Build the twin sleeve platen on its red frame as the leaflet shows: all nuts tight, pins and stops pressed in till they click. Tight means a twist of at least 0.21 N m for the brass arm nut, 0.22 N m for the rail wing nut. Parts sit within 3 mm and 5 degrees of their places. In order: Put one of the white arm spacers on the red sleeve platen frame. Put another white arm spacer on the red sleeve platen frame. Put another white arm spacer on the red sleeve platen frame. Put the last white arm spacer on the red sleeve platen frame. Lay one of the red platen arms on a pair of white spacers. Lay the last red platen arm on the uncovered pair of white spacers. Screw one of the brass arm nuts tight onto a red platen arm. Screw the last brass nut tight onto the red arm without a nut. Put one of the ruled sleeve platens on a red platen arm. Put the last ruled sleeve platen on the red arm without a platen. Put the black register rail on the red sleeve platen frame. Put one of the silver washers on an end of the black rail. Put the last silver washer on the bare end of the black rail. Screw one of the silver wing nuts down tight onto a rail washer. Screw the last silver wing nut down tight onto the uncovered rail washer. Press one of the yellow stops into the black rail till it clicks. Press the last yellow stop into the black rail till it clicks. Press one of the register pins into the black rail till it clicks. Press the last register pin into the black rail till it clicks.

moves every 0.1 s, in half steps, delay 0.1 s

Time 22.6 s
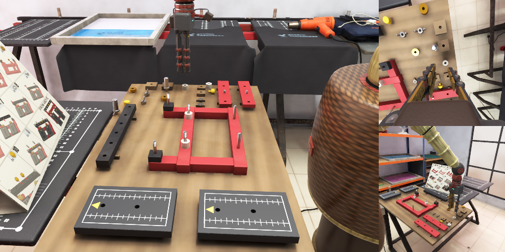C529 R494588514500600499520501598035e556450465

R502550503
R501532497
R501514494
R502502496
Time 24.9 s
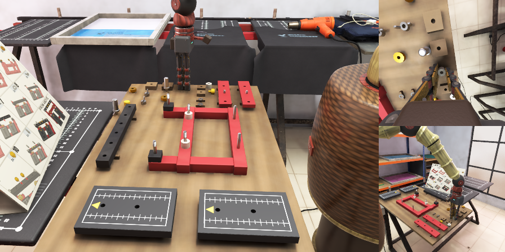C529 R493604514500600500520500598020e551460469

R502496499500500500493
R503496498500500500504
hold
hold
R501496497
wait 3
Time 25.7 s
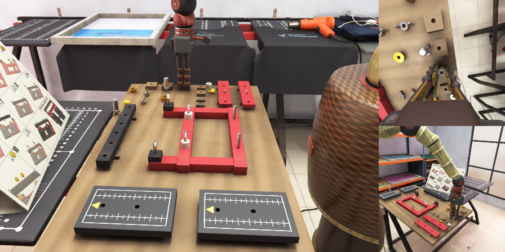C529 R493604514500600500520500598020e551460469

R502478499
R502458499
R502426499
R505408492
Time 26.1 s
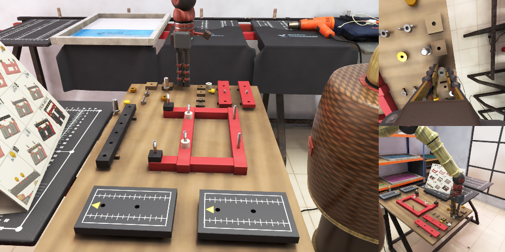C529 R493596514500600500520500598020e554455467

R509400473
R516412447
R525440420
R532466401
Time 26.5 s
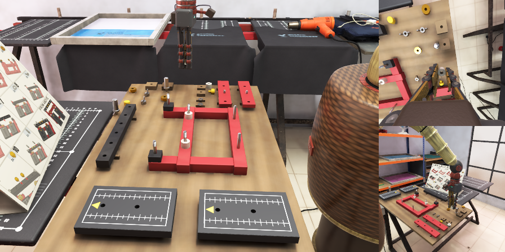C529 R496579505499600501520500598020e561441457

R536486392
R536492389
R536496389
R537498391
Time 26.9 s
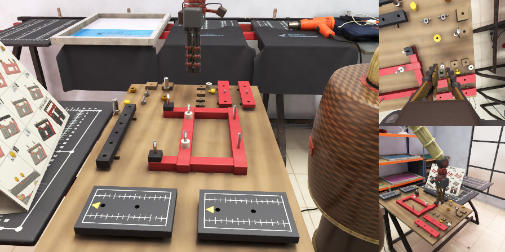C529 R504578482500600501520499598020e567433445

R537498391
R537498391
R536496392
R537496391
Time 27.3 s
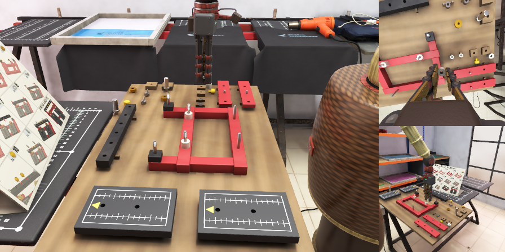C529 R511578460500600501520499598020e572427433

R536498392
R536498392
R536498392
R539498393
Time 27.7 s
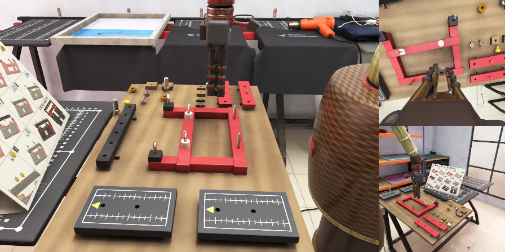C529 R519578437500600501520499598020e578424423

R537498394
R536498397
R531498407
R526502425
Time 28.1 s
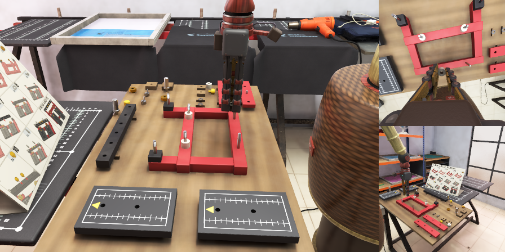C529 R526578415500600501520499598020e583421413

R519506448
R511508469
R506506487
hold
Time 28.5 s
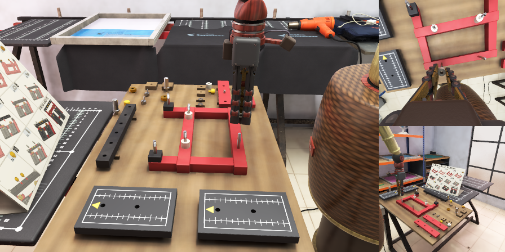C529 R529580407500600500520500598020e583422411

hold
hold
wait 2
R502496503
hold
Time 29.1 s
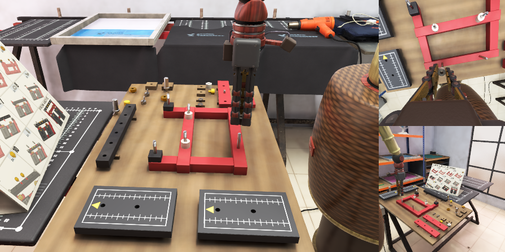C529 R529580407500600500520500598020e583422411

hold
R502498503
hold
R501500502
